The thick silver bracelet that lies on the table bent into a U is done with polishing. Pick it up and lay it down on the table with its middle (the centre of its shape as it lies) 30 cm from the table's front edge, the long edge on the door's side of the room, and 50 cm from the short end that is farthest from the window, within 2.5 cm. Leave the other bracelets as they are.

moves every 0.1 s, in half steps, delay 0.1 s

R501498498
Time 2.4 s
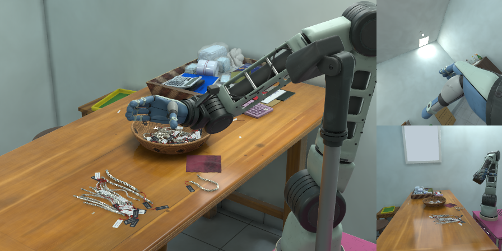C525 R481645557475492403410465526081t513490603i518589604m503590605r489590602l476588586e607612604

Rm500499500
Ri498500500m500484499r500491501l500498501
Ri496500500m500463488r500464495l502480506
Ri496500500m501454468r502447472l505455497
Rm502466464r502458456l506449473
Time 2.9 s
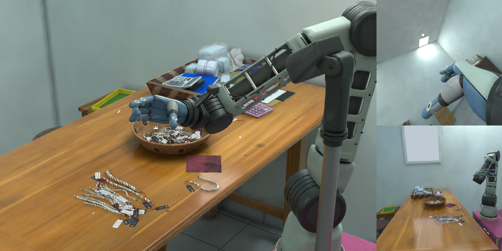C525 R481645557475492403410465526073t513490603i515589604m503560598r489563601l478574591e607612604

Rm501486474r502482464l503470461
Rl501491470
Rm500499495l500500489
Rt500501500i499499500m500500496r500501496l501500496
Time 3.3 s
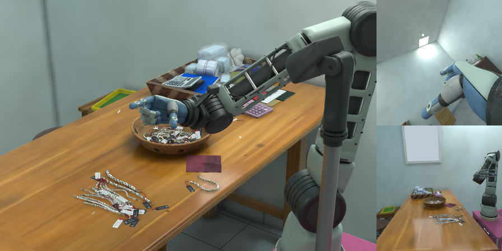C525 R481645557475492403410465526061t513489603i513588604m505537565r492533559l482532553e607612604

R503498503503500503500t500508501i499492499
R504496509507498510500t500511498i499488493
R506496514514498516500t500513492i500488489
R507496519519498522500t500512487i501490488
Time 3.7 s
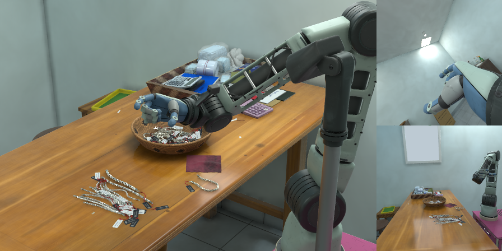C525 R481645559477496403412458523041t513502601i512573599m505537562r492534556l482532551e606611604

R510498524523498523500t500510489i501490493
R510502525525496523500t500511494i501490497
R512504524526496526500t501511498i501494499
R513510527528496525500t501505499i501495500
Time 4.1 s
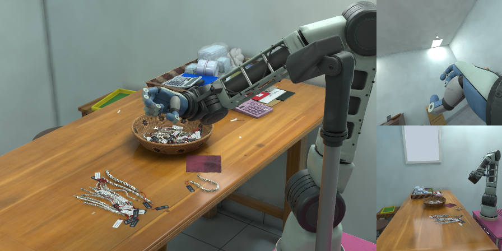C525 R483646565478510403422439511021t513516591i514562592m505537562r492534556l482532551e605611603

R515514527527496522500
R515518527527496522500
R515522527530494521500
R515524529530494519500t500501500
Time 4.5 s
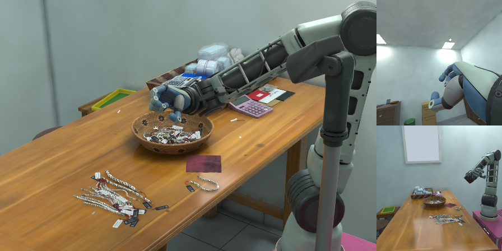C525 R486651572479527406433426494019t514517590i514559592m505537562r492534556l482532551e603611603

R516528531532496519500
R518532534533496517500t500502500
R518536534531494515500t500501500i500498499l500500499
R517540536533494515500t500501500i499500500
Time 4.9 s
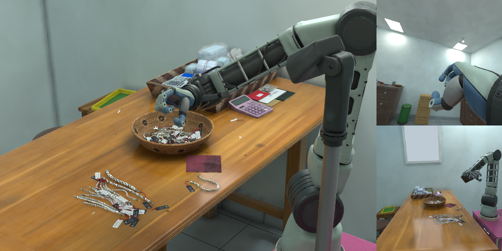C525 R489657579477543413443421476017t514519590i514559592m505537562r492534556l482532550e602611602

R518542538533494515500
R520546541534494514500i500501500
R519550543534494512500
R519550545534494512500
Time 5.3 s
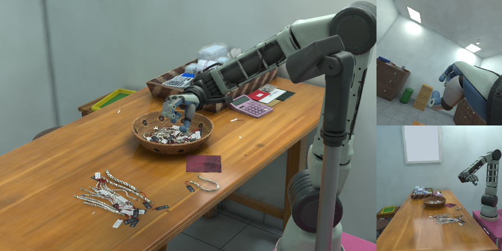C525 R493668588475561424454424454016t514520590i514559591m505537562r492534555l482532550e600610602

R520554547537494510500
R521556550537494510500
R523560552535494508500
R524560555536494506500
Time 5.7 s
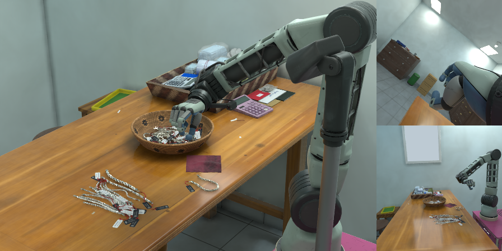C525 R498683602472578444463437431016t514520590i514559591m505537562r492534555l482532550e596610602

R524562555536492506500
R524564555536492506500
R526570557536492504500
R528570556534492503500
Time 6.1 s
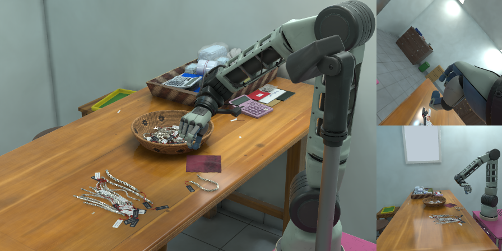C525 R504698615470589465471456415016t514520590i514559591m505537562r492534555l482532550e591609602

R527572553535490501500
R527572553537488502500
R525570553535488501500
R523570550535486499500
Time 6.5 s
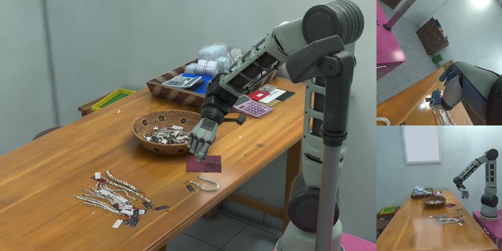C525 R509715628470594486480479404016t514520590i514559591m505537562r492534555l482532550e584609604

R521568545534486499500
R520562539529488500500
R513554527519492499500
R505548512508498500500
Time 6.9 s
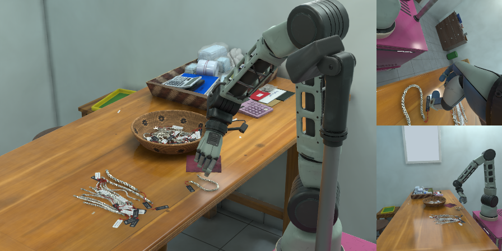C525 R513729638471596502489499401016t514520590i514559591m505537562r492534555l482532550e575609607

R501532502
hold
R501500498
hold
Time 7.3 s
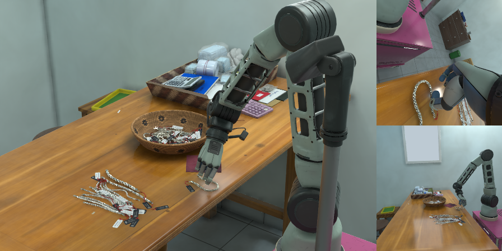C525 R513734638471596503488500401016t514520590i514559591m505537562r492534555l482532550e571610608

hold
hold
hold
R501496498
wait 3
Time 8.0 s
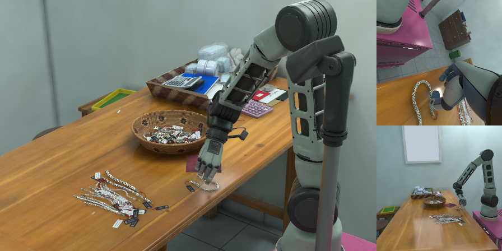C525 R513733638471596503488500401016t514520590i514559591m505537562r492534555l482532550e571610608

R501500496
R502504494
R500508494
R500508494
R502508494
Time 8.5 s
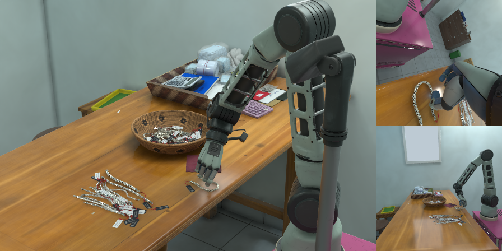C525 R513735637471596503488500401016t514520590i514559591m505537562r492534555l482532550e570610608

R502508494
R501508496
R501508496
R499508496
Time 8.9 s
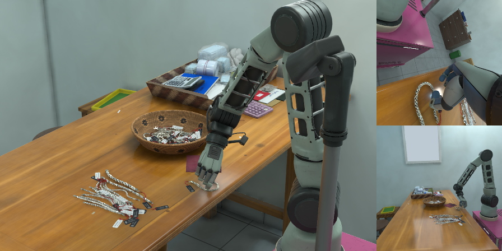C525 R513737636471596503488500401016t514520590i514559591m505537562r492534555l482532550e568610609

R499508496
R501508496
R502508499
R501508498
